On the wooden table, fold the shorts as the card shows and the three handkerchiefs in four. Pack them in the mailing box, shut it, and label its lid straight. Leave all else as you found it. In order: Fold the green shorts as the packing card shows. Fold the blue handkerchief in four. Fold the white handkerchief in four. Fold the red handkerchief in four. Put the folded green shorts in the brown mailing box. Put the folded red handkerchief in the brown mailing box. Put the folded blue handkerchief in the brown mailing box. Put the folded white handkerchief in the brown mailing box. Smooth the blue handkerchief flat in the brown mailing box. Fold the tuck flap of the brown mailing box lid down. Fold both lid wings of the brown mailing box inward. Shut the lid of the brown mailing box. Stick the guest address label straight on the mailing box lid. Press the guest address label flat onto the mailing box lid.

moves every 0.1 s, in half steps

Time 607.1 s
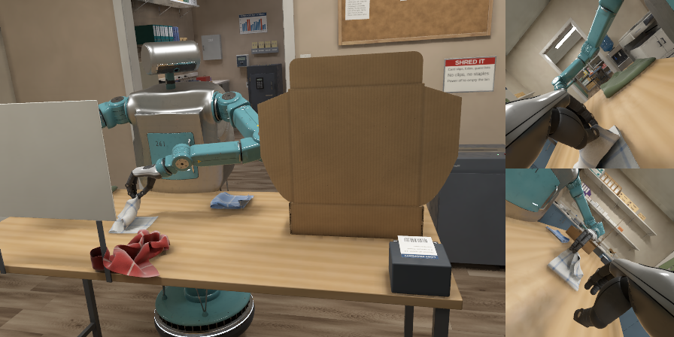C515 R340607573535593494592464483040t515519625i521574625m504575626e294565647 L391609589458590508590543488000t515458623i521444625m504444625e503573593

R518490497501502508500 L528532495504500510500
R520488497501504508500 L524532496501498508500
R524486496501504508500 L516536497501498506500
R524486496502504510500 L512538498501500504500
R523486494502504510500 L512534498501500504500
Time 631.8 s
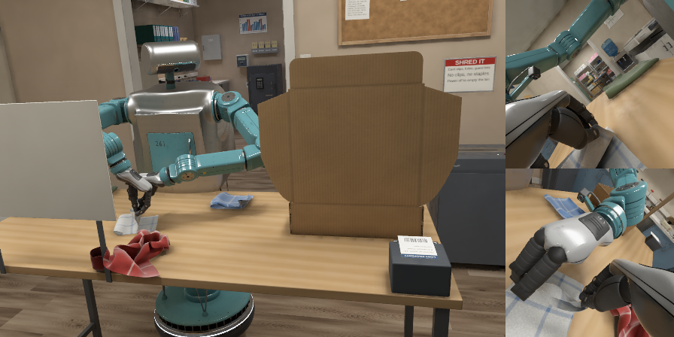C515 R396612564478597502597522491000t513543625i522548625m504551626e337552614 L390612588451587510586550490000t515458623i521444625m504445625e504578596

R523530502500500510500 L521528503
R521532503500500510500 L521532503
R521530503500500510500 L519530503
R514518502 L512520502
R506506501
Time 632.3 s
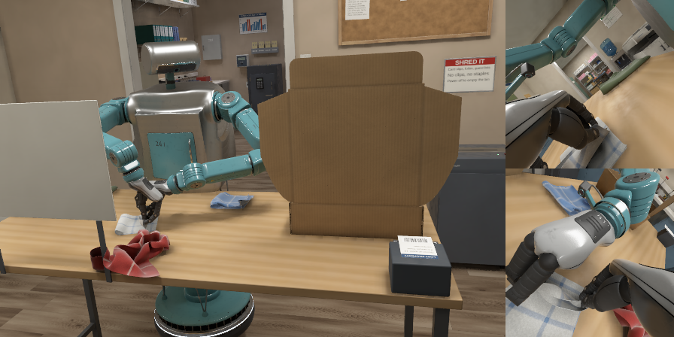C515 R402620565469595503595531491000t513543625i522548625m504551626e345554613 L396620589451586510586550490000t515458623i521444625m504445625e507582600

R500500500500500500500
hold
hold
R508502501 L506502501
R516506501e512516500 L511506502
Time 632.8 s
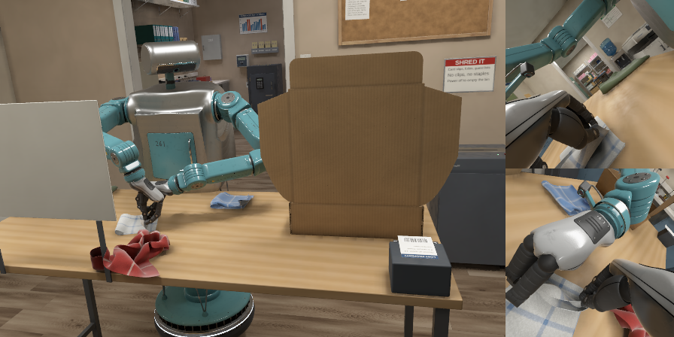C515 R403620565469595503595531491000t513543625i522548625m504551626e346554613 L396620589451587510586550490000t515458623i521444625m504445625e508582601

R520508501e516520499 L515508504
R518508501e516516499 L513508504
R514508502 L509508503
R508512501 L506510501
R504514501 L504512501
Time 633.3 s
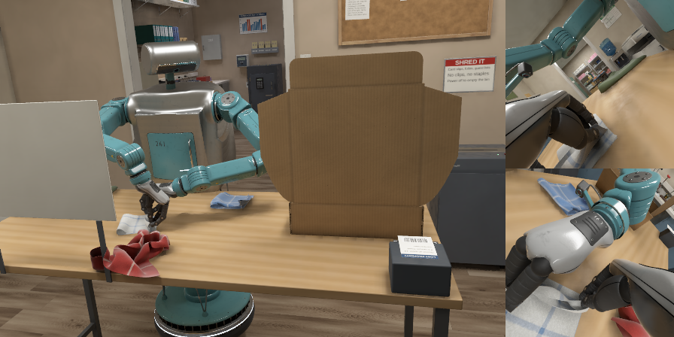C515 R407623565469595503595531491000t513543625i522548625m504551626e349558613 L399623590451587510586550490000t515458623i521444625m504445625e510583603

R504512501 L502512500
R504508499 L502506500
hold
R500500500
hold
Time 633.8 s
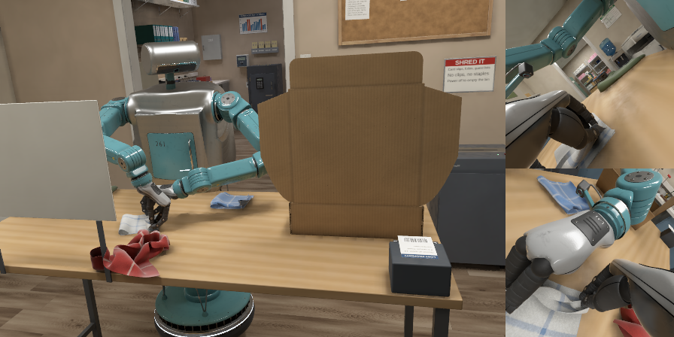C515 R407624566469595503595531491000t513543625i522548625m504551626e350559613 L399624590451587510586550490000t515458623i521444625m504445625e510584603

hold
R496500499t503510496i499494497m501496497 L494502503t501496499i500505498
R492500499t503506498i499498499m501498498 L491502506t500501500i500502499m500499500
R492498499t502495500i500507501m500505499 L490498504t500508501i500496500m500494500
R492496499t502497500i499504500m500501499 L492496503t500508502m500495501e497492492
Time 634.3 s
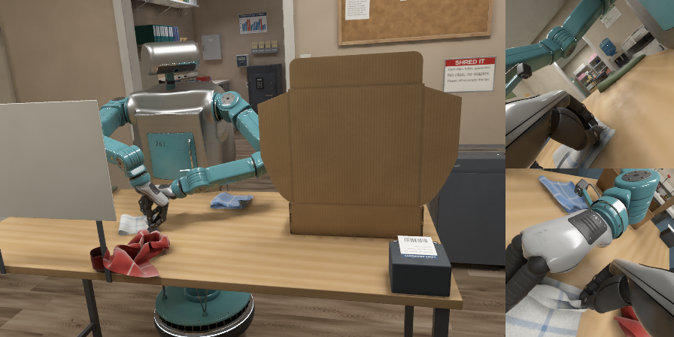C515 R406624565469595502595531491000t513542624i521552625m504553625e349559613 L398624590451587510586550490005t515462623i521442625m504442625e509584603

R492496499t502492500i500508500m500507500 L494494501t500513502i500490501m500491501
R492496501t501497500i500502500m500501500 L494494499t500506501i500496501m500497501
R494498501t501493500i500507500m500507500 L494496501t500507500i500494501m500494500
Rt500490500i500510500m500510500 Li500497500
R509498503t500489500i500511500m500511500 L508498501
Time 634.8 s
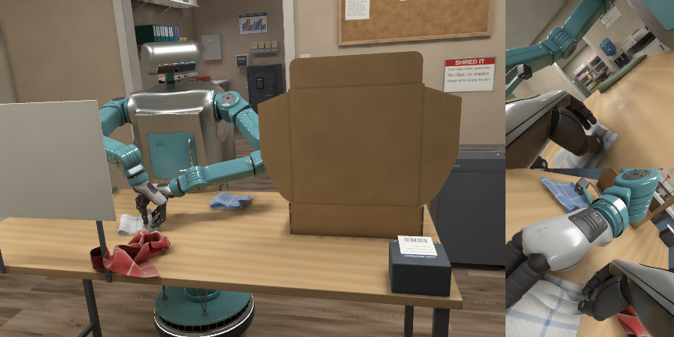C515 R405623565469595503595531491015t515532624i521562625m504562625e347559613 L397623591451587510586550490024t515473624i521434626m504434626e508583601

R519498503t500492500 L519498503
R525498504 L525498504
R525500504 L525498504
R525498504 L525498504
R525496502t500499500i500501500m500501500 L525496504t500501500i500499500m500499500
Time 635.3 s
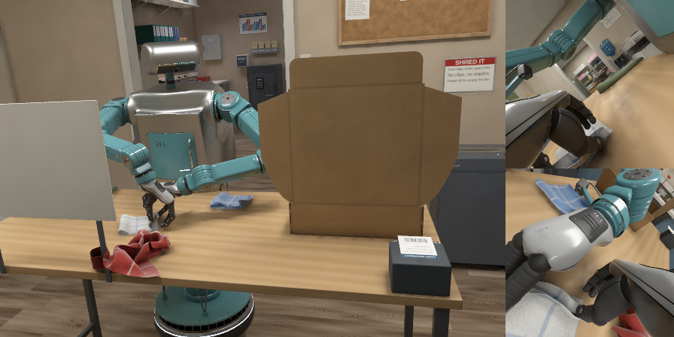C515 R411623567469595503595531491026t515526624i521567625m504567625e352559613 L403622592451587510586550490025t515473624i521433625m504433626e513582604

R519484503 L519484503
R512470502t500498500i500502500m500502500 L512470502t500502500i500498500m500498500
R509462503 L508462501t500502500
R506460501 L509460503
R489454496 L508456513
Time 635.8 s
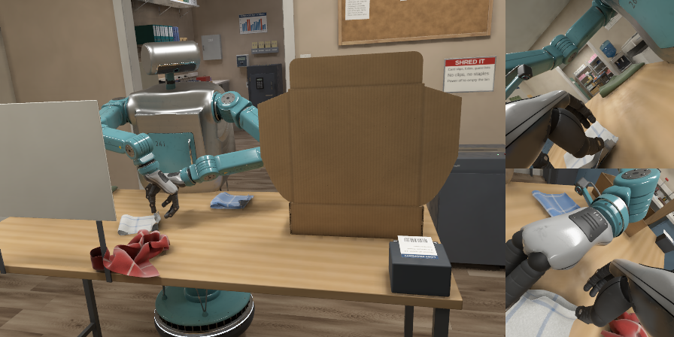C515 R414614567469595502595531492029t515525624i521569625m504569625e353555613 L407614592451587510586550490029t515475624i521431625m504431626e517577605

R472450492 L506450523e518464497
R462448490 L505448530
R464452492 L505450528
R477470494 L503470518500500500500
hold
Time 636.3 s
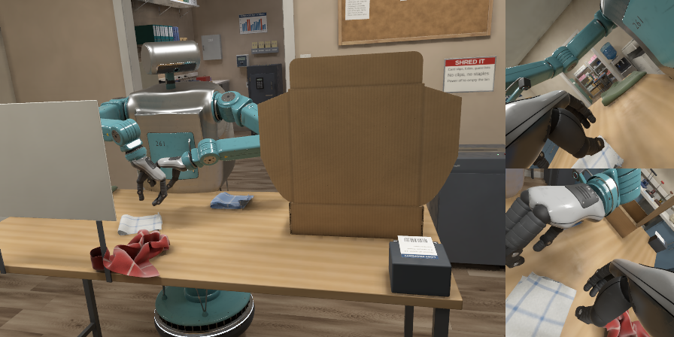C515 R406603565469595502595531491030t515524624i521569625m504569625e347549613 L408603598451587510586550490029t515475624i521431625m504431626e521570605

L500500500
hold
hold
R491492497499512494500e478490502 L511492490500492498500i500499500
R483484495496522490500t500499500i500501500m500501500 L521484480499486494500t500501500m500499500
R477480496494526489500 L526480475499484494500
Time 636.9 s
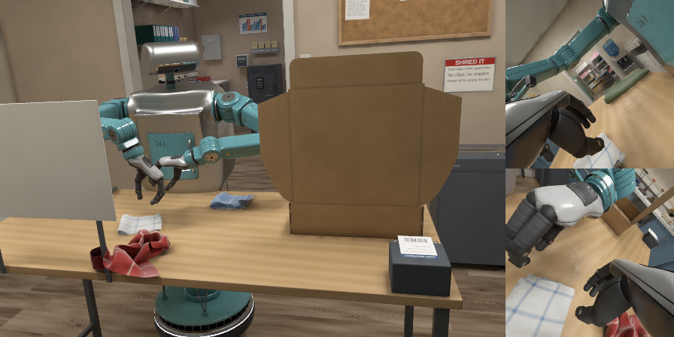C515 R405602564473596504595528484030t515524624i521569625m504570625e343547613 L410601596452588507587548494030t515476624i521430625m504431626e523567606

R477482496494528489500 L526482475499484494500
R477482494494528489500 L526482475499484494500
R479482493494528489500t500499500 L526482475499484492500t500501500i500499500m500499500
R479480495494528489500 L526482475499484492500
R479480495496526488500i500501500m500501500 L525482478501484494500t500501500
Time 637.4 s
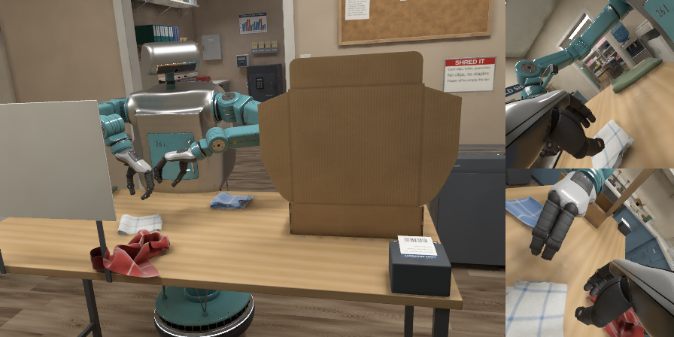C515 R400597563482598504590518461032t515524624i521570625m504570625e331546616 L417597590457590500590543506032t515476624i521430625m504430626e528561609

R477482496496526488500 L524482476501484494500
R477484496494528489500t501499500 L526484475499484492500t500501500i500499500m500499500
R477482496494528489500 L526482475499484492500
R479482495494526489500i500501500m500501500e466486518 L526482475499484494500
R479482495494526489500t500499500 L524482476499484494500
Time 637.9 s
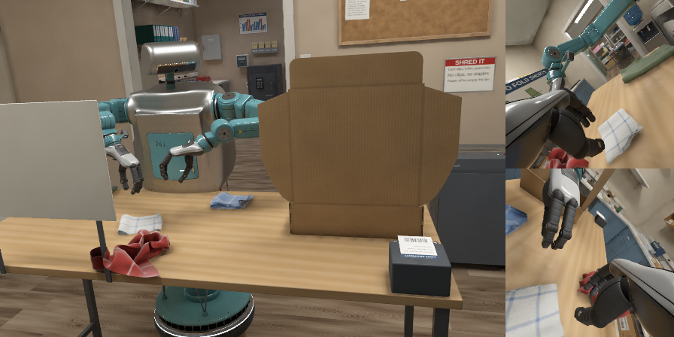C515 R394592562494600502579506439034t515522624i521571625m504571625e321544620 L424592583463593494591538519034t515477624i521429625m504428626e532557613

R479482495494526489500 L526484475499482492500
R483484493492526491500 L525484468499480496500
R487484492489526492500 L524482460500476500500
R490484491487524494500 L525482455498474500500
R490482491487524494500 L525484455498472500500
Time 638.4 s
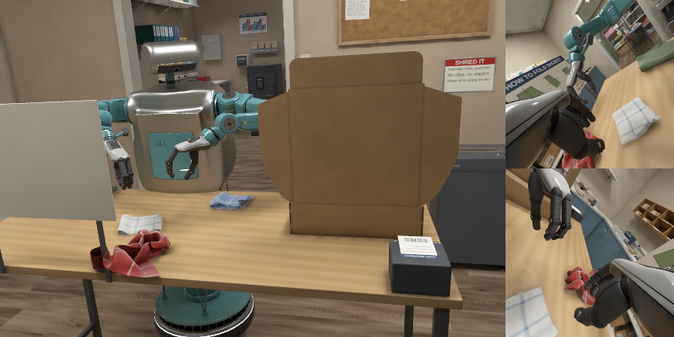C515 R390588560503600494562494422035t515522624i521572626m504572625e314542624 L431588574468594487586535536034t515477624i521428625m504428626e534554616

R490482489487524494500 L525484455498472500500
R490484489487524494500 L523484456500472502500
R490484489487524494500 L523484456500474502500
R490484491485526494500 L525484455498474500500
R492484491485526494500e496498503 L525482455498474500500
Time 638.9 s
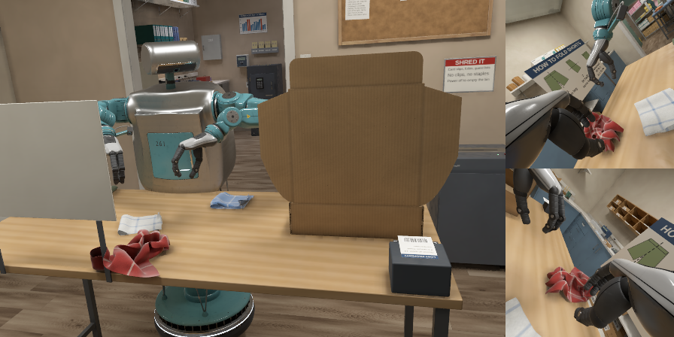C515 R387583556505598480540479411035t515522624i521572626m504572625e312541626 L438583561472593478573536558034t515477624i521428625m504428626e535553616

R490486491487524494500e500498500 L523482456498472500500
R490484489487524494500 L523484456498472500500
R490484489487524492500 L523484456498474500500
R492484491487524492500 L523484456500474500500
R493486493487522494500 L521484458500474502500
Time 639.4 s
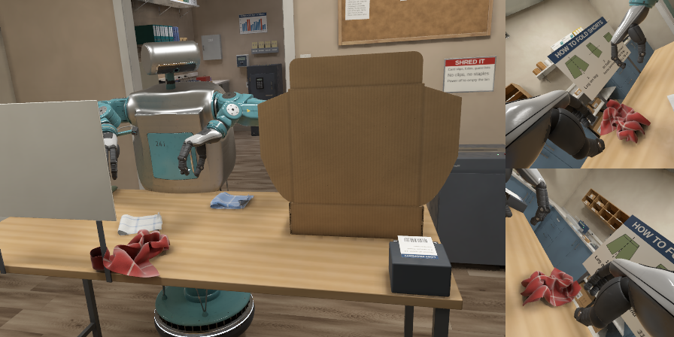C515 R385578553506594467517466408035t515522624i521572626m504572625e312542626 L445579549478593471557537574034t515477624i521428625m504428626e533553614

R497492494491514497500 L514490473498484500500
R500498498 L507496491498494500500
hold
hold
hold
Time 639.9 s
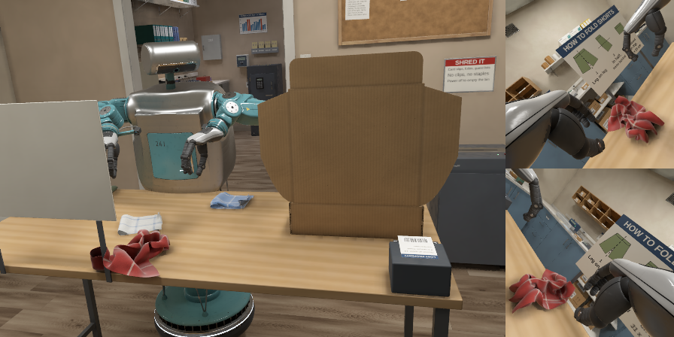C515 R384577552505593463511463408035t515522624i521572626m504572625e313543625 L447577545479593468550538578034t515477624i521428625m504428626e533553613

R489508482 L474516478504496497500e474506466
R480516465502502500500i500499500m500499500 L448530456507492495500e445516434
R474522454 L434536444509490494500
R476520455 L436534444508488497500
R479518459500502502500t500501500e509504494 L439534447508488497500
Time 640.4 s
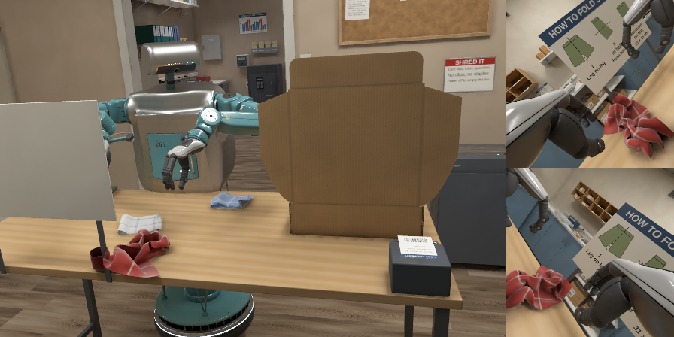C515 R379581543504593464510464407034t515522624i521571626m504571625e313545625 L433585533484595473545531584034t515478624i521428625m504428626e519557599

R479520457t500500501e511502494 L439536447507488495500t500501500
R478520455500502500500t500501500 L438536445507488495500
R477520457502502500500i500499500 L438536445508488497500
R477518457 L438534445508490497500
R479518457 L438534445508490497500
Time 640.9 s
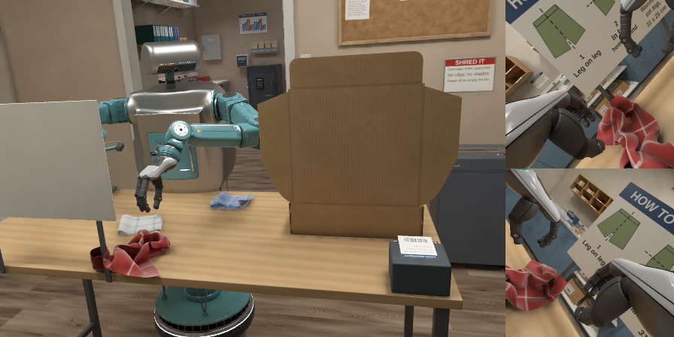C515 R373587531503594465509465407033t515523624i521570625m504571625e317547623 L417594519491598480538522590035t515478624i521428625m504428626e497561587

R477520457500502500500 L438536445507488495500
R477518461 L443534449507488495500
R486510476 L464520467
L488506488
R502498500
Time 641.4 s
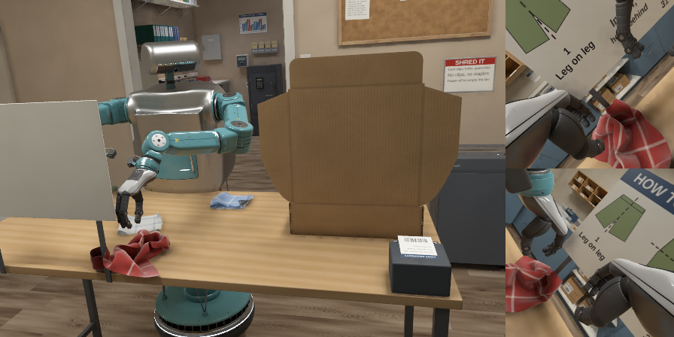C515 R370590525503594466508466406033t515523624i521570625m504571625e320549621 L408600511495599484532517593035t515478624i521428625m504428626e478562583

hold
hold
B500504500
B502517500
B505531500
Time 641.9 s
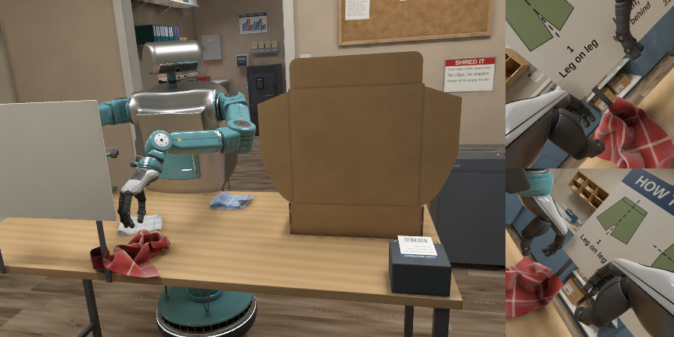C515 R373589523503594465508465407033t515523624i521570625m504571625e323549620 L411599509495598483533518593035t515478624i521428625m504428626e481562582

B506540500
B505538501
B504526500
hold
hold
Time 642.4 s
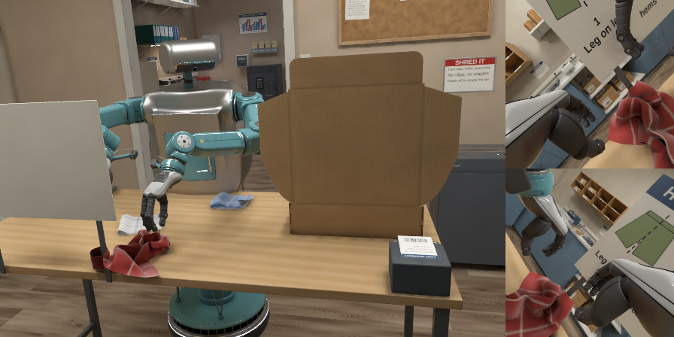C515 R388590517503594466508466407033t515523624i521570625m504571625e337549613 L425600503494598484532517593035t515478624i521428625m504428626e496562576

hold
hold
hold
hold
hold
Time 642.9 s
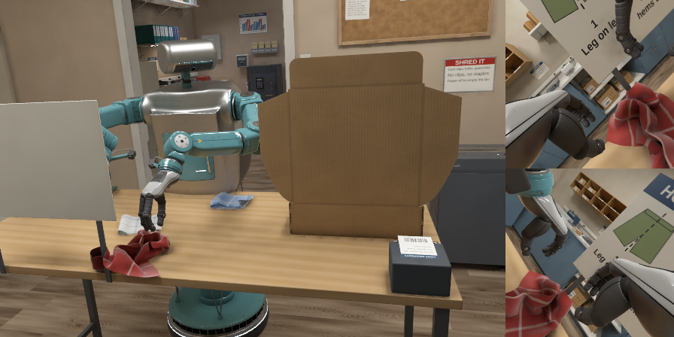C515 R387590517503594465508465407033t515523624i521570625m504571625e337549614 L425600503494598483532517593035t515478624i521428625m504428626e496562576

hold
R501512480 L498510486502506500500t501501500i500499500m500499500
R501524457502502500500 L495520472504514497500t501502500i500498500m500498500
R503530447504502501500 L494524464506518497500
R503528447504502501500 L496522464506518499500t500502500i500498500m500498500
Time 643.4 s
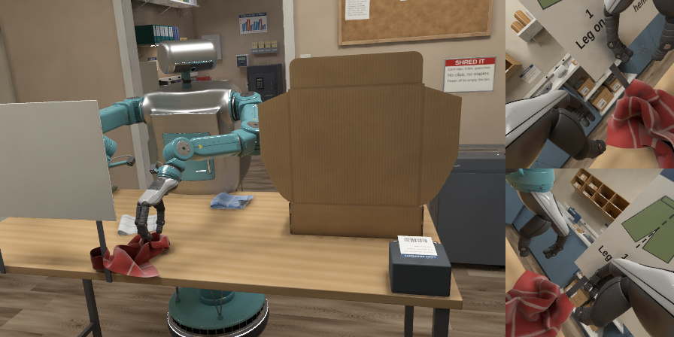C515 R387594510503594467508467406031t515523624i521570625m504569625e344551610 L424603499495599487540514590038t515480624i521427625m504427626e491562576

R499526447m500502500 L496522466506516499500
R492538438506502499500m500507501 L494530463506516497500
R489550443m500517504 L494540466
R496512487504500499500t500503500i500498500m499529507 L501506494500494500500 B500500500
Rm499534508 B500500500
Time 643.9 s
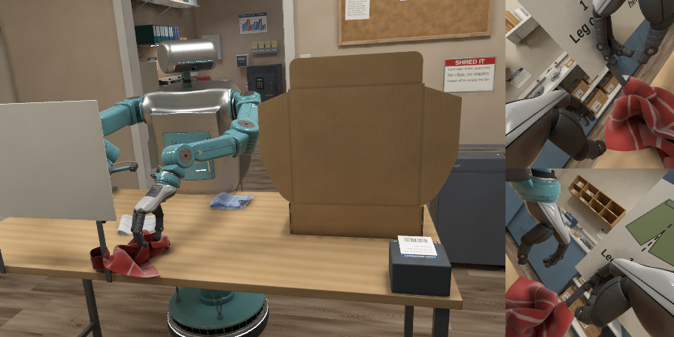C515 R390595506503592460508460409019t515524624i521569625m505546619e350554609 L423604496494599489547512587040t515481624i521426625m504426626e484562576

R494508489510502500500m499537508 L506496497
R494506487m498538507
Rm499536504
R491502483m499536503
R491500483m499538502
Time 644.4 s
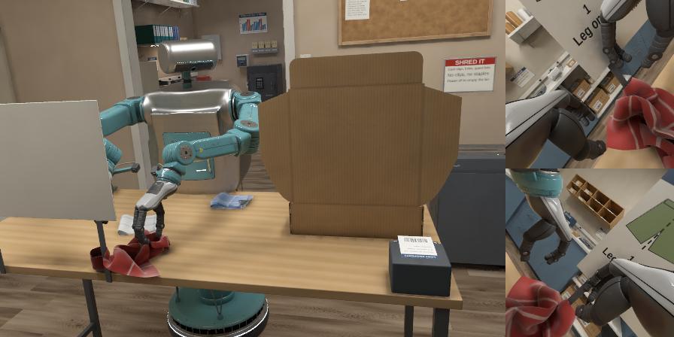C515 R390596508503592460506460409022t516526624i521568625m504558624e348555609 L423605496494599489547512588040t515481624i521426625m504426626e486561576

R491498483
R491498483
R491496483
R491496483
R491494485
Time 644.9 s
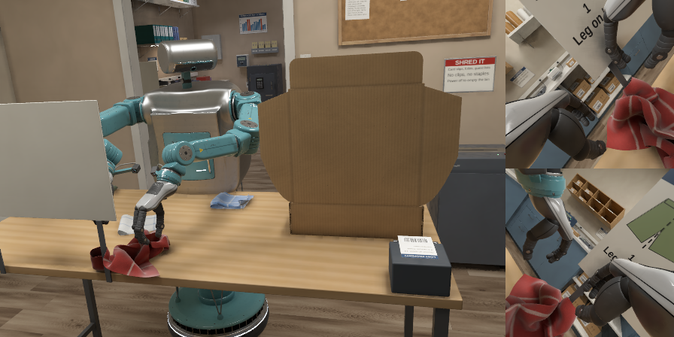C515 R390597508503592460506460408026t516526624i521568625m504565625e347555610 L423605496495599489547512588040t515481624i521426625m504426626e486561576

R491494485m500529500
R492494487
Rt500499500i500501500m500527499
R495492495t500497500i500502500m500527498
R497492509
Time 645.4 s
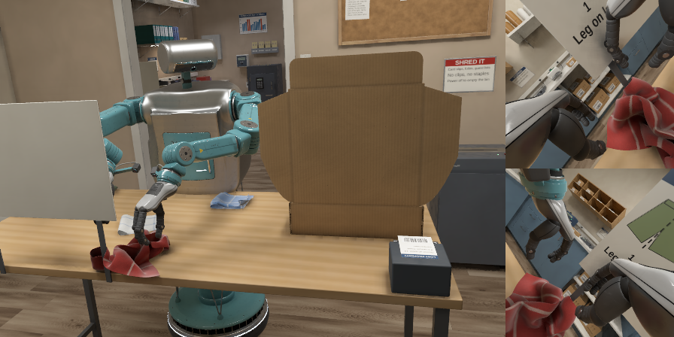C515 R390596510503592461507461408033t515524624i521569625m505576625e346555610 L423605496495599490546512588040t515481624i521426625m504426626e486561576

R497496519m499521499
R498498527m498515500
R501498530m498510500
R503500532m499497501
R504502524m500482501
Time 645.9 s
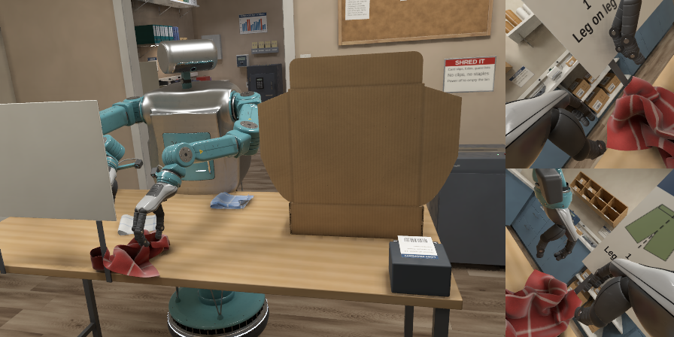C515 R391596517502593464507464407043t515523624i521570625m503591625e340555612 L423606495494599490547512588040t515481624i521426625m504426626e486561576

Rm501479501
R500500502m501483500
hold
hold
L499516496500502500500
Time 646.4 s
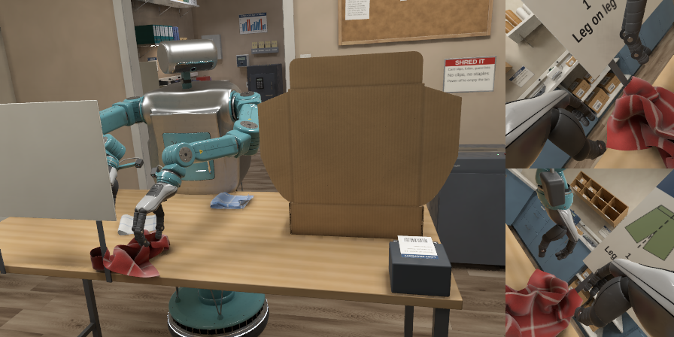C515 R391596518503593464507464407033t515523624i521570625m504571625e339555613 L423606495495599490547512588040t515481624i521426625m504426626e486561576

L499530492
L498536490502504500500
L498536488
L496536490500504500500
L498536490
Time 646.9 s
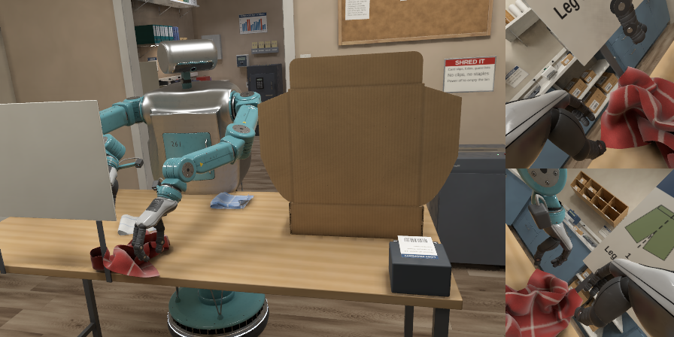C515 R391596518502593465507464407033t515523624i521570625m504570625e339555613 L423615493494599491550511586040t515481624i521426625m504425626e479564577

L501532494500502500500
L500530498
L500528500
L500528500
L500526498
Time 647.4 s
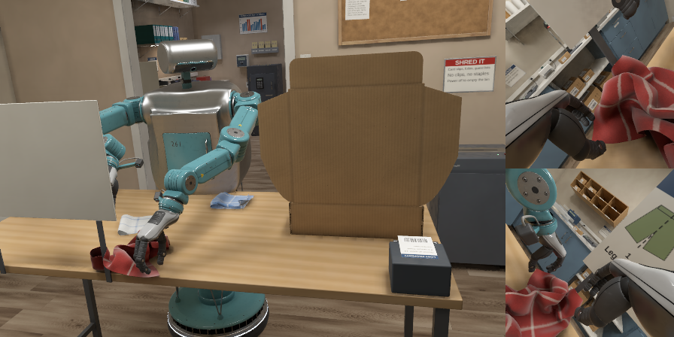C515 R391596518502593465507464407033t515523624i521570625m504570625e339555613 L423622492494599491550510586040t515481624i521426625m504425626e474567578

L498524498
L500516500
hold
hold
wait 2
L500500500t500506500i500495500m500495500
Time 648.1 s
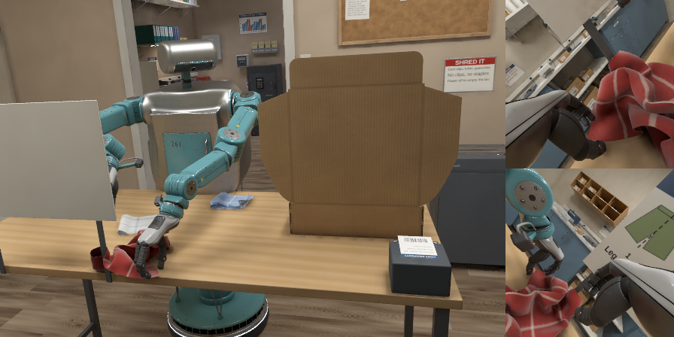C515 R391596518503593465507464407033t515523624i521570625m504570625e339555613 L423626492494599491550511586040t515481624i521426625m504425626e472567579

Lt500513500i500489500m500489500
Lt500519500i500487500m500487500
L500500500t500517500
Lt500513499
hold
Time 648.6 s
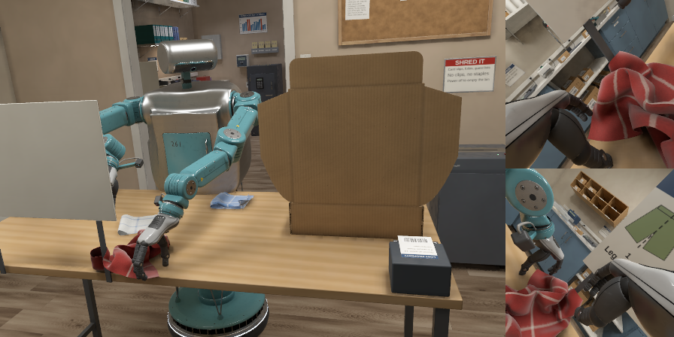C515 R391596518503593465507464407033t515523624i521570625m504570625e339555613 L423625492494599491550510586074t515501624i521412626m504412626e472567579

hold
Lt500495501i500502500m500502500
L500502502502500500500t500493501i500504500m500504500
Lt500492501
L498502502502500498500t500492500i500505500m500505500
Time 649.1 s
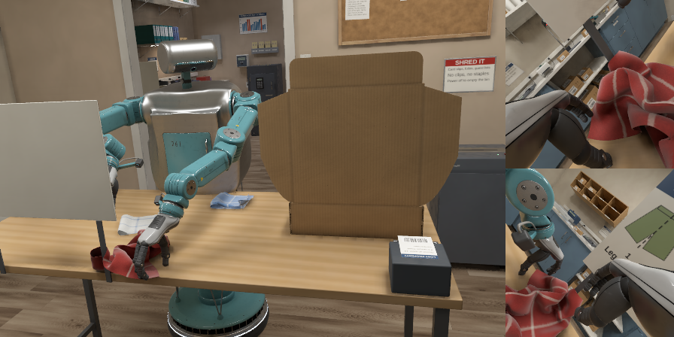C515 R391596518503593464507464407033t515523624i521570625m504570625e339555613 L423626493495600493550509586067t515498624i521416626m504415626e471567579

L498504502502500498500t500496500i500501500m500501499
L498504502502500498500t500495500i500503500m500502499
L500502502502500500500t501491500i500506499m500504499
L500502502502500500500t501492501i500506500m500504500
L500504502502500500500t501490500i500507500m500505500
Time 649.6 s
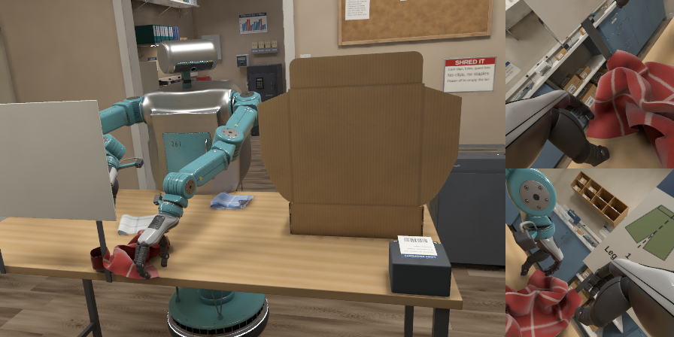C515 R391596518502593464507464407033t515523624i521570625m504570625e339555613 L423626493496600495550506586053t515490625i521422625m504420625e470566579

L498504502502500498500m500504500
Lt500491499i500506499m500505500
L498502500502500500500t500491499i500506499m500506500
L500502500t500491499i500507499m500506500
Lt500492499i500506499m500506499
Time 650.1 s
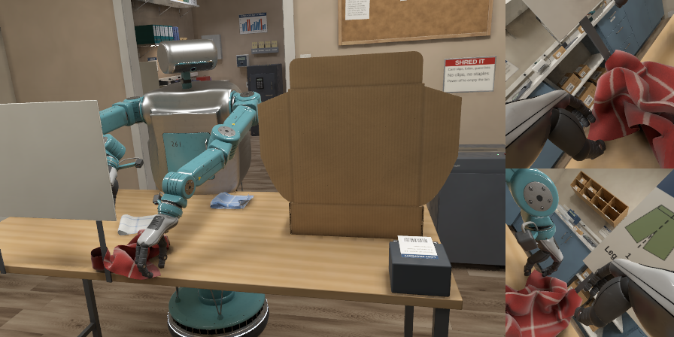C515 R391596518503593465507464407033t515523624i521570625m504570625e339555613 L423626494497600497550504586033t515478624i521432624m504429625e467565579

Lt500502501i500495501m500498501
Lt500502501i500495501m500498501
hold
Lt500498500i500501500m500502500
Lt500497500
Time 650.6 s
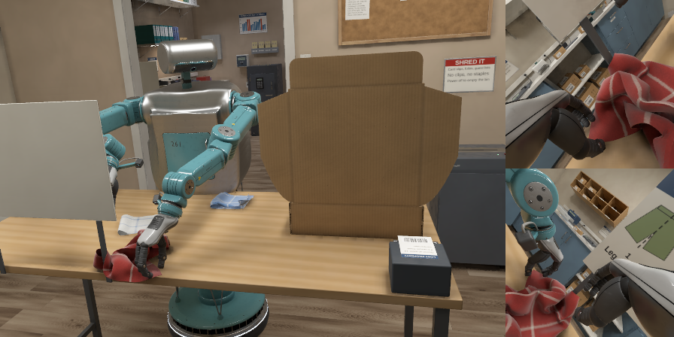C515 R391596518503593464507464407033t515523624i521570625m504570625e339555613 L423626494497600496550504586036t515478624i521428625m504428626e467565579

Lt500493499i500505499m500503499
Lt500489498i500507499m500504499
Lt500494499i500504500m500502500
Lt500494499i500504500m500503500
Lt500495499i500504499m500503499
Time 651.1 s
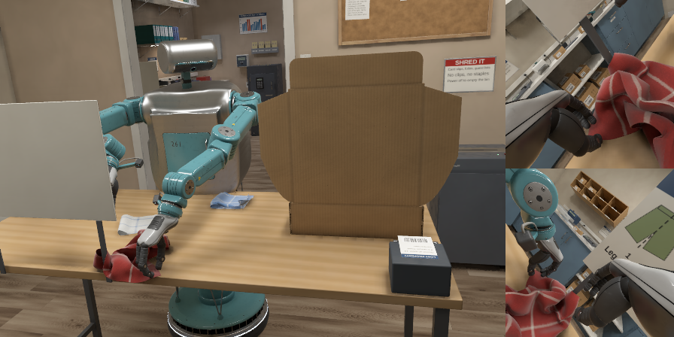C515 R391596518503593465507464407033t515523624i521570625m504570625e339555613 L423626494497600496550504586020t515468623i521435625m504432625e467565580

Lt500505501i500498500m500499500
Lt500502501i500500501m500501500
Lt500505502i500498502m500500501
Lt500500501i500499500m500500501
Lt500494499i500503499m500502500
L500502500t500499500i500502500
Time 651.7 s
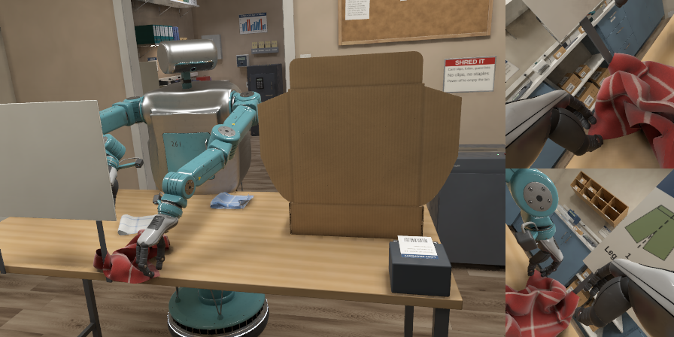C515 R391596518503593464507464407033t515523624i521570625m504570625e339555613 L423626494497600496550505586022t515471624i521434625m504433625e467565580

Lt500499500i500501500m500501500
Lt500497499i500503499m500501499
Lt501492498i500505498m500503499
Lt500495499i500503500m500502500
Lt500495499i500503500m500502500
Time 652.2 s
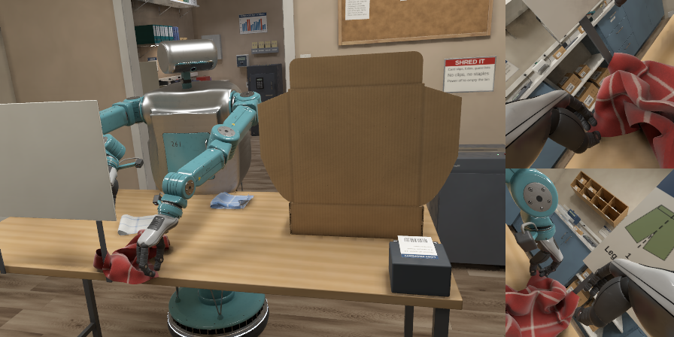C515 R391596518503593465507464407033t515523624i521570625m504570625e339555613 L423626494497600496550504586009t516463622i521440624m504437624e467565580

Lt499505502i500497502m500500501
hold
Lt500500501i500501500m500501500
Lt500503501i500501500m500502500
Lt500500501i500503500m500503500
Lt500499500i500501500m500501500
Lt500494499i500504499m500501500
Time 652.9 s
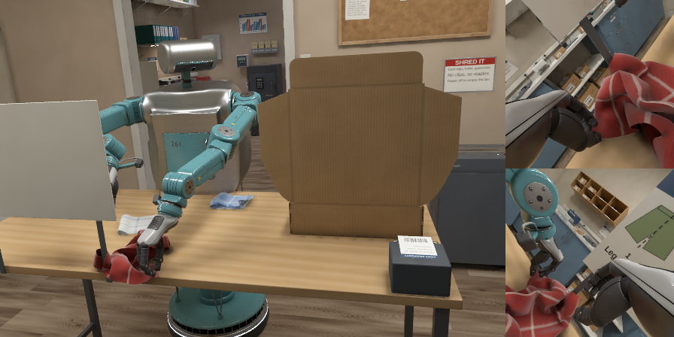C515 R391596518503593464507464407033t515523624i521570625m504570625e339555613 L423626494497600496550505586011t515465624i521440625m504439625e467565580

Lt500501500i500501500m500502500
Lt500499500i500502500
L500502500i500499500m500501500
Lt500495499i500503499m500501499
Lt501491497i499505498m500502499
Lt501491497
